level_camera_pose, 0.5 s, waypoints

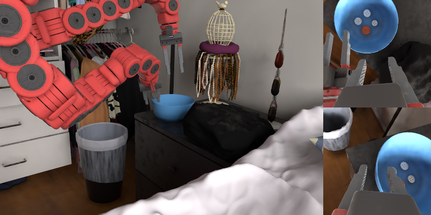R -30 360 1207, 7 76 65, 98 -18 11, 36. L 56 231 1179, 16 99 -6, 99 -16 5, 39. Camera 1005, 1 31 95, 100 -2 0
R493590552507576565598482511036 L514558545516599494599484505039

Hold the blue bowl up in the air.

R493597557507575566598482510036
